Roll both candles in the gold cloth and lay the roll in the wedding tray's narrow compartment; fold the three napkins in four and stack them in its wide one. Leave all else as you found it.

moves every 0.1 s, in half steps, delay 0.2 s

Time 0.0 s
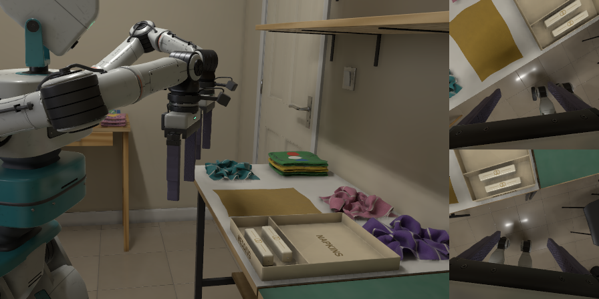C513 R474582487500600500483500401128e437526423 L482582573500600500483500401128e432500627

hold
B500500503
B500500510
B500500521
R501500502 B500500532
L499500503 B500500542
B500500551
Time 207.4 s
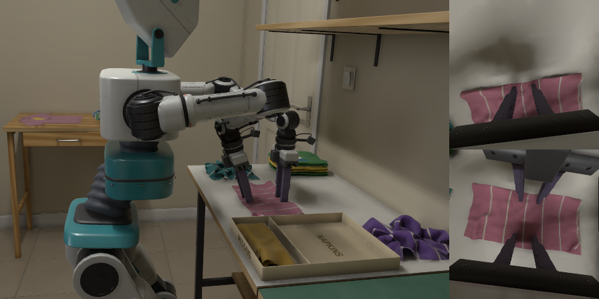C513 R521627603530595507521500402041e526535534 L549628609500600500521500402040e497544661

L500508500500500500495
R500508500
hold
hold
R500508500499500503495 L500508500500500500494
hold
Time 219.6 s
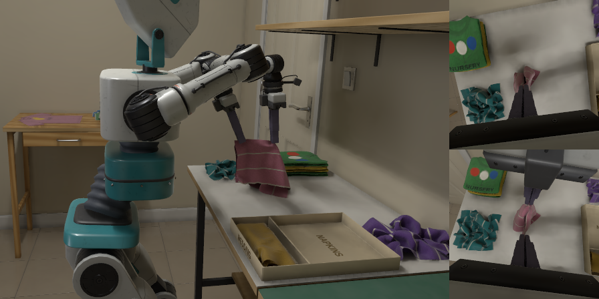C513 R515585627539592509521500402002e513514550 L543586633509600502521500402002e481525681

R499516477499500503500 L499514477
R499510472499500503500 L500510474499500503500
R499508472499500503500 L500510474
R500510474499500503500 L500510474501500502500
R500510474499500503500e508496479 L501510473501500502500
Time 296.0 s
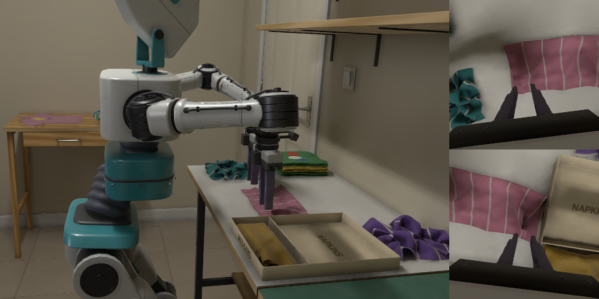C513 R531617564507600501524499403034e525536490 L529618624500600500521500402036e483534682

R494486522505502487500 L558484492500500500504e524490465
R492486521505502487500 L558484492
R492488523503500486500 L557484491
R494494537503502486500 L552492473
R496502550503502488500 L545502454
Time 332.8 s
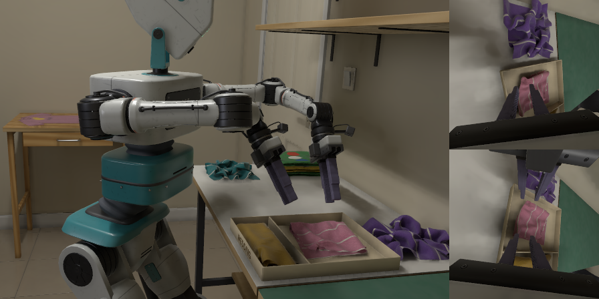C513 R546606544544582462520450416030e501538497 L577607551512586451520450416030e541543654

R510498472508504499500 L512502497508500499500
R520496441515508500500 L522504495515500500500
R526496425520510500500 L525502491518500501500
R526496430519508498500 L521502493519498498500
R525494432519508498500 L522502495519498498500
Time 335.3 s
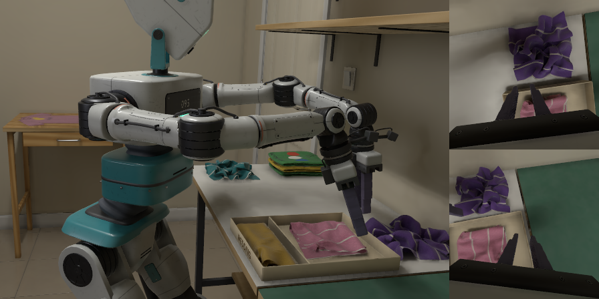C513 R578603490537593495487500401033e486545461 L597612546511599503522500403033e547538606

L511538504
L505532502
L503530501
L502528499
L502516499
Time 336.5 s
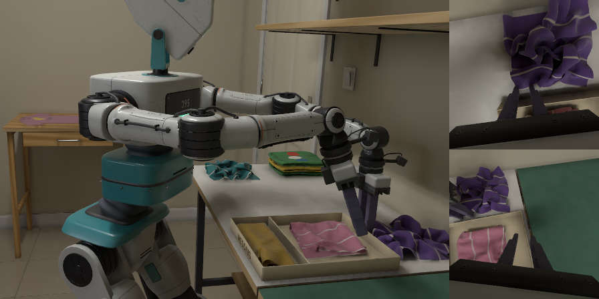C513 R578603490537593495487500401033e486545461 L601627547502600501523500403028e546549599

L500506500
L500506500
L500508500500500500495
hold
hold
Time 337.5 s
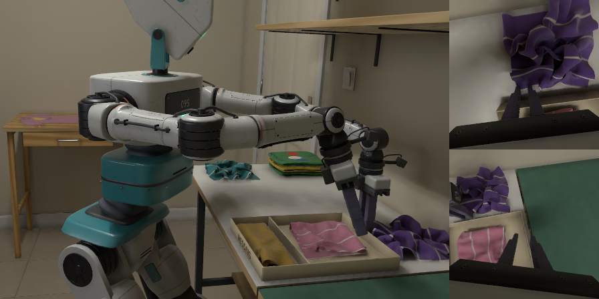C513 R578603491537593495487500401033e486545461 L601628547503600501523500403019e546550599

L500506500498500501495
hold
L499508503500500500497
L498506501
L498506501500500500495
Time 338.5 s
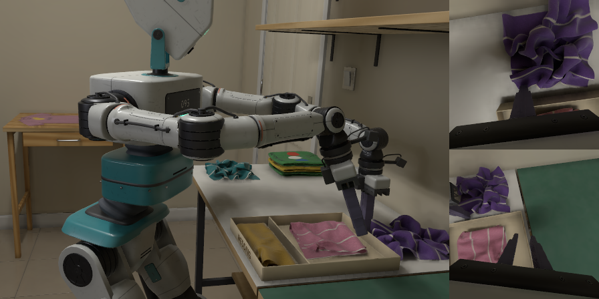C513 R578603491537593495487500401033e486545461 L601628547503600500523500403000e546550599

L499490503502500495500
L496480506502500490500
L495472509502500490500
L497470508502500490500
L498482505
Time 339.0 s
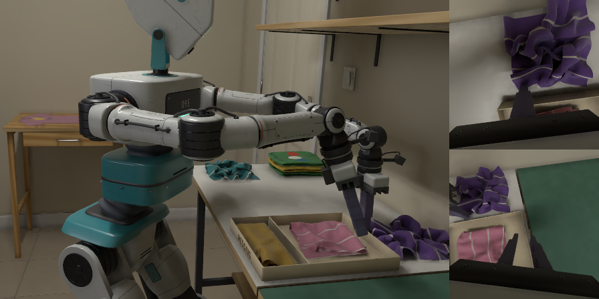C513 R578603490537593495487500401033e486545461 L600626548506600501523500403000e547548602

L501494502
hold
hold
L500506496498490505510
L506510493497478512516
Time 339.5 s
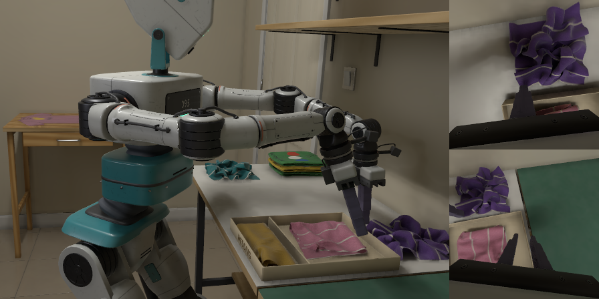C513 R578603490537593495487500401033e486545461 L600622549510599503523500403000e548545606

L508514492496474515500
L507512491495476513525
L505510491497486508500
L504508494499496503522
L502506495
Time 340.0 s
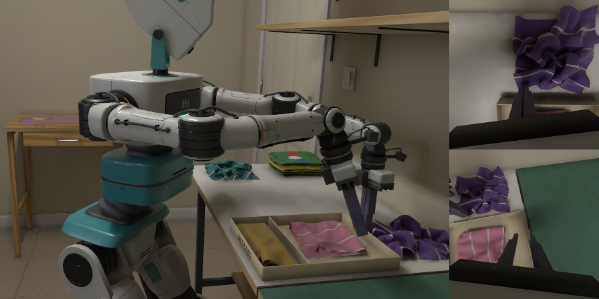C513 R578603490537593495487500401033e486545461 L601625547499600500540500408022e545550595

L502506495
L503508497
L501510497
hold
hold
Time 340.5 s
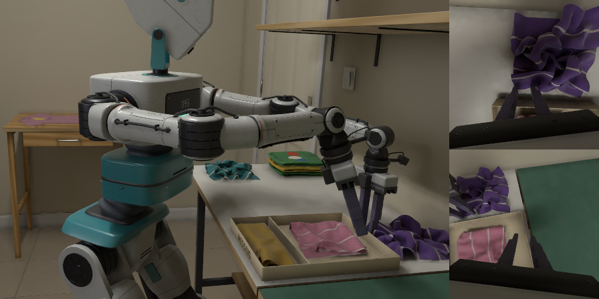C513 R578603491537593495487500401033e486545461 L602627546499600500541500409034e543551592

hold
L501502502
L500504500
L500508500
L500508500
L500508500
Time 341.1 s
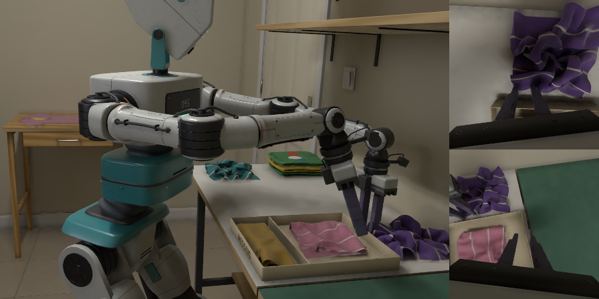C513 R578603491537593495487500401033e486545461 L602628546499600500541500409034e543552591

hold
hold
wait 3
L500508500500500500495
hold
hold
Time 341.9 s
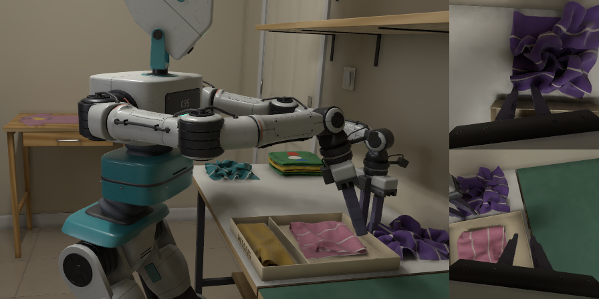C513 R578603491537593495487500401033e486545461 L602628546499600500541500409034e543552591

hold
hold
hold
L500508500500500500496
hold
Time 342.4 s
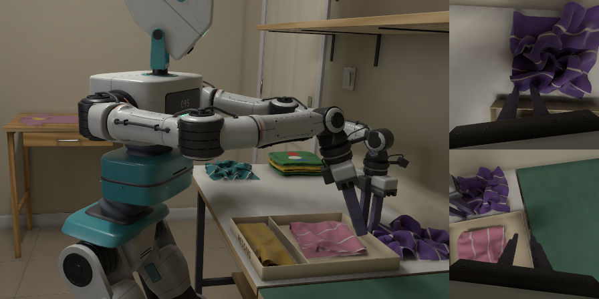C513 R578603491537593495487500401033e486545461 L602628546499600500541500409029e543552591

hold
hold
L501506502499500503496
hold
L498508501500500500500
hold
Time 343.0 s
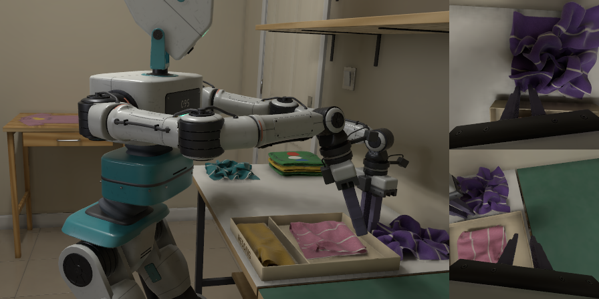C513 R578603490537593495487500401033e486545461 L602628546499600499541500409022e543552590

L500508500500500500495
hold
L498510501
hold
L500510500501500502496
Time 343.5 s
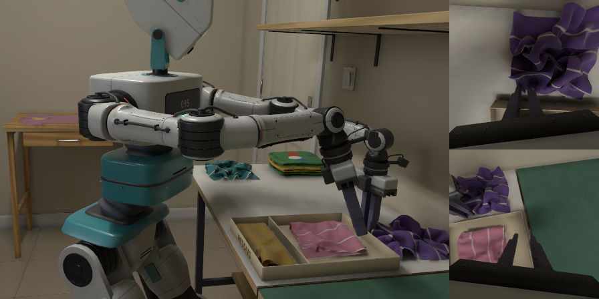C513 R578603491537593495487500401033e486545461 L602628546499600500541500409017e543552591

hold
hold
hold
L498510501498500501497
hold
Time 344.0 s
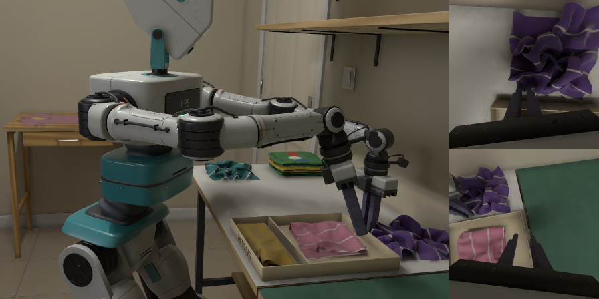C513 R578603491537593495487500401033e486545461 L602628546499600500541500409013e543552590

L498508501501500502497
hold
L498510501500500500504
hold
L498510501500500500495
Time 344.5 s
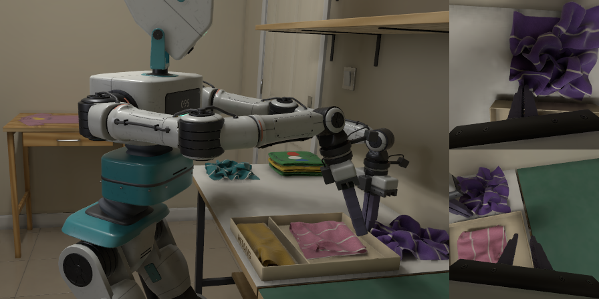C513 R578603490537593495487500401033e486545461 L602628546499600500541500409003e543552590

L498510501501500502500
hold
hold
hold
hold
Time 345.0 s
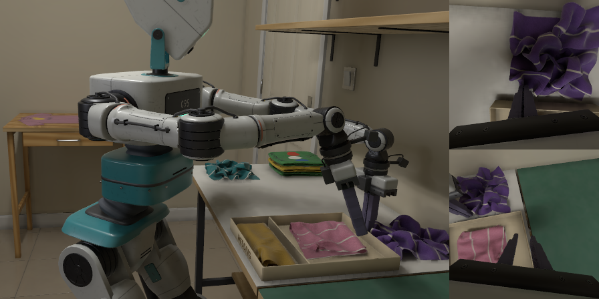C513 R578603491537593495487500401033e486545461 L602628546499600500541500409002e543552591

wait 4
L499498503501510497500
L497494503501520493500
L495486504502524490500
L495482504502524490500
L497480503503524492500
L498482505503522492500
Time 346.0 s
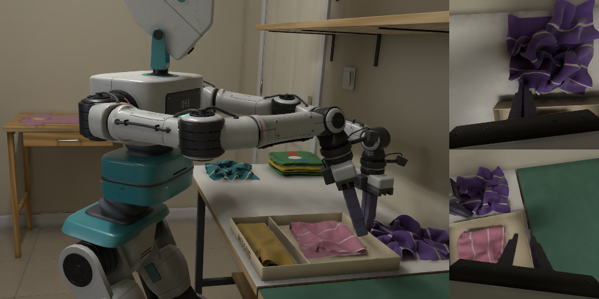C513 R578603491537593495487500401033e486545461 L601626546505600501527500404002e546549600

L497488503
L498496501500504500500
hold
L500502500
hold
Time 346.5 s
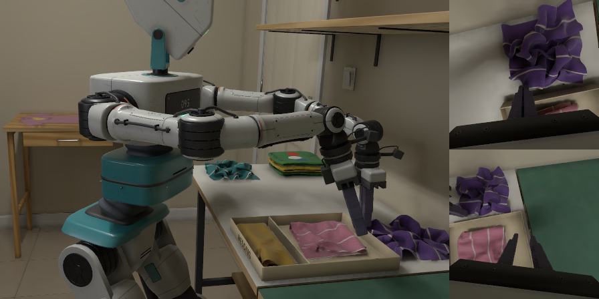C513 R578603491537593495487500401033e486545461 L601623547510600501515500401002e547547604

hold
B500500504
B500500517
B500500535
R502500504 L502500504 B500500550
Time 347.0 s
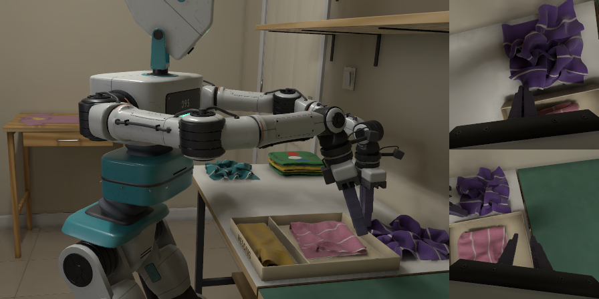C513 R579603493537593496489500401033e488545462 L601623550509600502517500401002e546547606

B500500560
R501500502 L499500503 B500500563
R501500502 B500500559
B500500548
R499500498 B500500534
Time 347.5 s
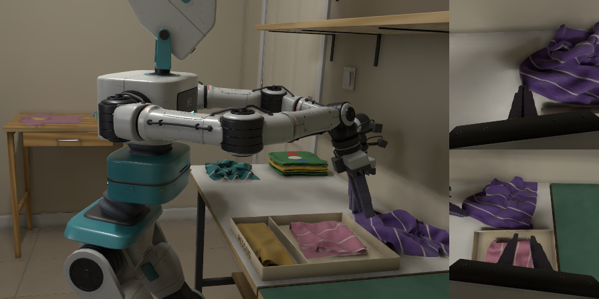C513 R592603526537593504511500401033e510545476 L601623587509600503538500407002e536547629

L501500497502500499500 B500500516
R500500496 L500500496
R500500496
hold
hold
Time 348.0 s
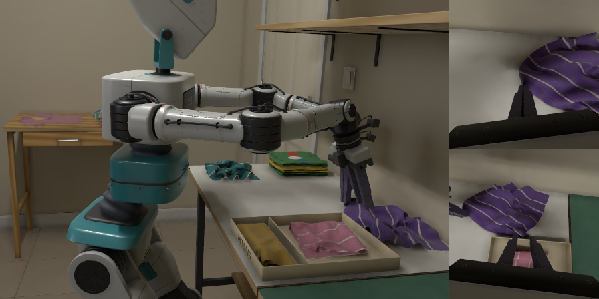C513 R595603535537593506517500401033e515545480 L600623596509600504543500410002e532547635

hold
hold
hold
B499500507
B495500522
L499500503 B492500539
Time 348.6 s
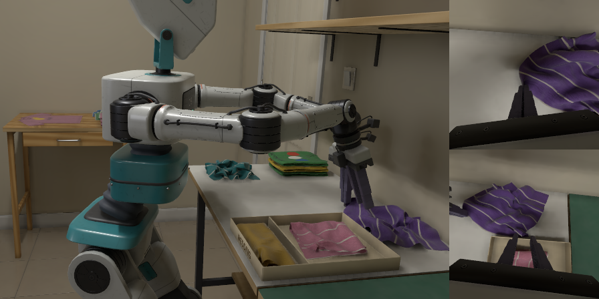C513 R595603536537593506517500401033e515545480 L600623596509600504543500410002e532547635

R500498504 B489499553
R500498504 L500500504 B487499562
B486499565
B487499562
B489500554
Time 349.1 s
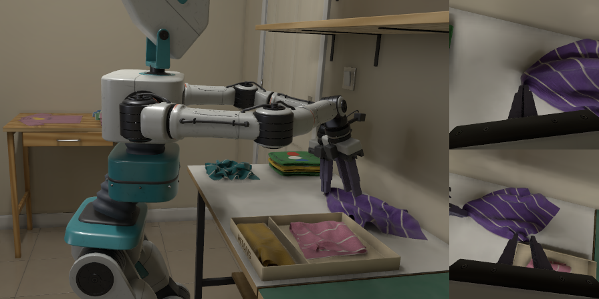C513 R592603569534593513537500407033e525545498 L585623629508600506561500421002e510547654

B492500541
L501500497 B495500524
R501502497
R502502495 L502500495
hold
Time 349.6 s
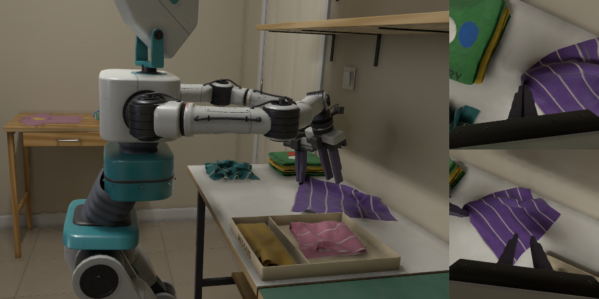C513 R587603589533593518548500412033e530545511 L572623648507600507571500429002e495547663

hold
hold
R484508498499512507500 L498500496500506500500
R465516495498524512500 L499500494500512500500
R457518497497528514500 L499498494500514500500
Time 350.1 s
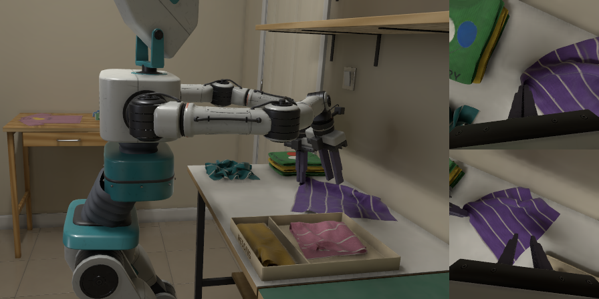C513 R587604588532593517547500412033e530545510 L572623647507600507570500429002e495547662

R459518496497526514500 L498498494500514500500
R460520498498526516500 L497500493500514500500
R459520496498528516500 L499500492500516500500
R459518496497528514500 L499500494500514500500
R458518499497528514500 L499500494499514498500
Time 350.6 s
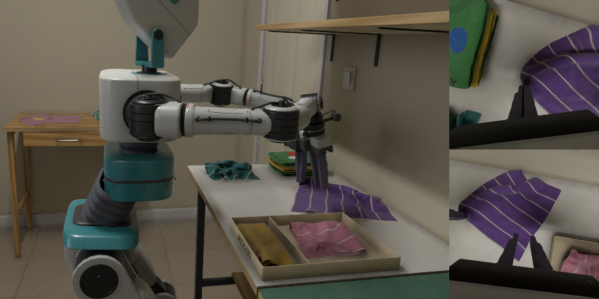C513 R576609587523597509523503403033e530546513 L572623646508599506560500420002e495547663

R458518499498528516500 L497500493499514498500
R458516499498526516500 L497500493500514500500
R460516498499526513500 L499498492500516500500
R458518499497526514500 L499500492500516500500
R457518497498528516500 L498500494500514500500
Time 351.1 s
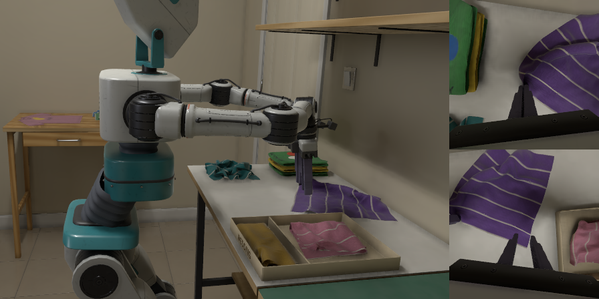C513 R563614587510600502494503400033e530548515 L571623643509599505547500412002e494547664

R462516497497526514500 L498500494500512500500
R478510499500516509500 L500500496500508500500
R492502501
L500500500
R500500500
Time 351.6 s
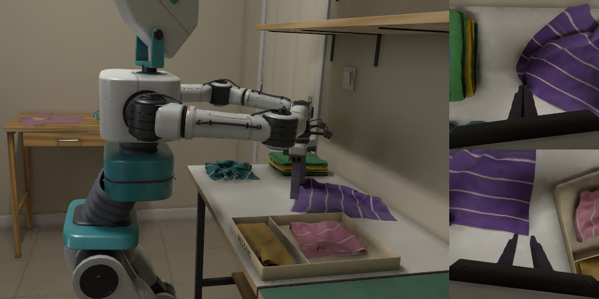C513 R556617586500600500476500403033e530551516 L571623642510599504539500408002e494547665

R500502500
R499514503500502500500
R500528504
R500534504501504502500
R500532504501504502500
R498530505500504500500
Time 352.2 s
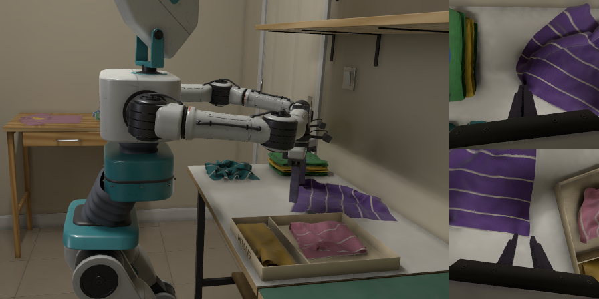C513 R555621587500600500475500403033e530552516 L571623642510599504539500408002e494547665

R498528505500504500500
R499518503
R500508500
hold
hold
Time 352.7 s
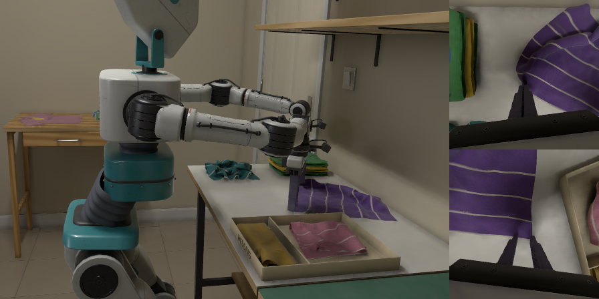C513 R555628588499600500472500404033e529556518 L571623642510599504539500408002e494547665

hold
R500502500
R500504500
hold
R500504500
hold
R500506500
hold
R500506500500500500496
R500508500
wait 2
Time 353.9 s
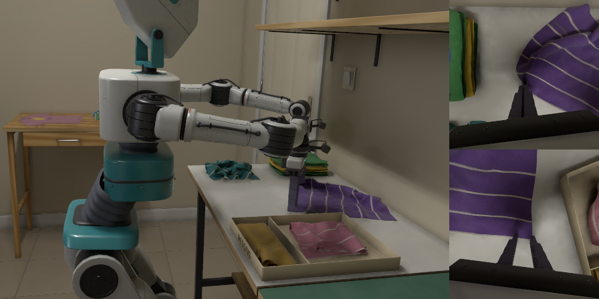C513 R555628588499600500472500404033e529556518 L571623642510599504539500408002e494547665

hold
R500506500
R500506500500500500496
hold
R500506500501500502495
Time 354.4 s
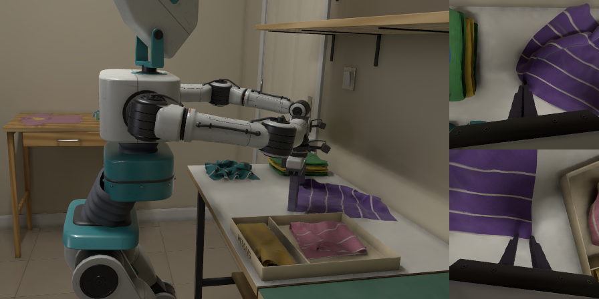C513 R555628588499600500472500404026e529556518 L571623642510599504539500408002e494547665

hold
R499508498500500500495
hold
R499508498498500501496
hold
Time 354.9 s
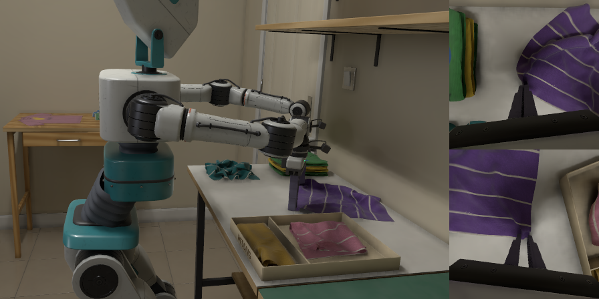C513 R555628588500600501472500404017e529556517 L571623642510599504539500408002e494547665

R500506500501500502496
hold
R499508498500500500497
hold
hold
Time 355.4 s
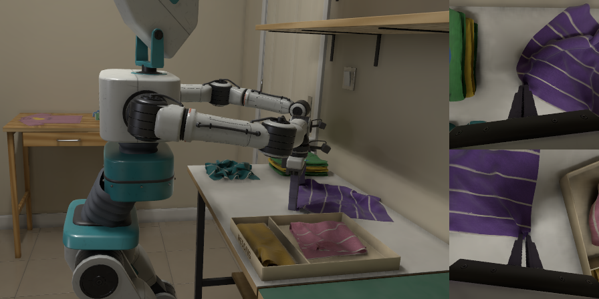C513 R555628588499600501472500404004e529556517 L571623642510599504539500408002e494547665

hold
hold
hold
hold
R499510498
hold
hold
hold
R499508498
hold
hold
R499510498
hold
hold
hold
R499508498
hold
hold
R499510498
hold
hold
hold
R499508498
hold
hold
R499510498
hold
hold
hold
hold
R499508498
hold
hold
R499510498
hold
hold
hold
R499508498
hold
hold
R499510498
hold
hold
hold
hold
R499508498
hold
hold
R499510498
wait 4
R500502500
R501504497
hold
R499502498500502500495
hold
hold
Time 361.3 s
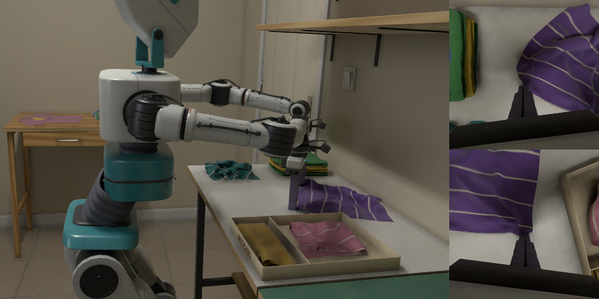C513 R555628588500600500472500404003e529556517 L571623642510599504539500408002e494547665

hold
hold
hold
R502490499
R502478499499500503500
R501472502
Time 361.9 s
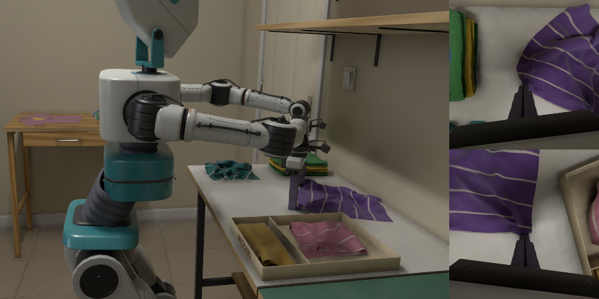C513 R555628588500600500471500404002e529556517 L571623642510599504539500408002e494547665

R499474503
R501482502
R500494500
hold
hold
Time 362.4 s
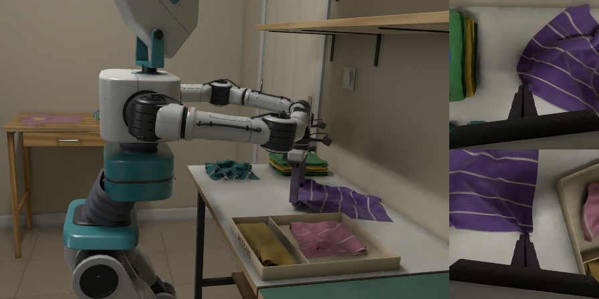C513 R555622588499600500471500404002e530553518 L571623642510599504539500408002e494547665

R490488498500492500500 L477488503499506503500
R482476495500484500500 L452474505499512503500
R479470496499482498500 L444468507499512503500
R479470496500484500500 L444468507500512504500
R479472496500484500500 L446470506498512505500
R478472494500482500500 L446470506498512505500
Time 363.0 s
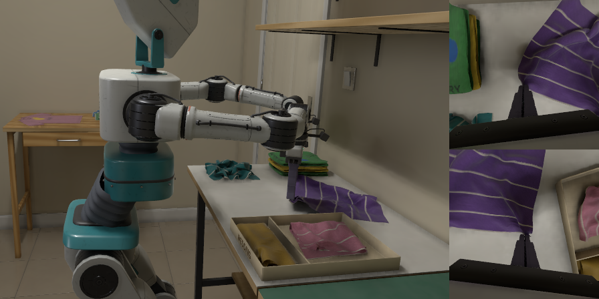C513 R552618587499600500480500402002e530551516 L563618643509600503533500405002e489544673

R478470494500482500500 L445470509498512505500e468480536
R478470494500484500500 L446468506500510504500e470476531
R474462491500486500500 L446460497500506504500
R470452487500488500500 L447454488500502504500
R469448483500490500500 L445448484500500504500
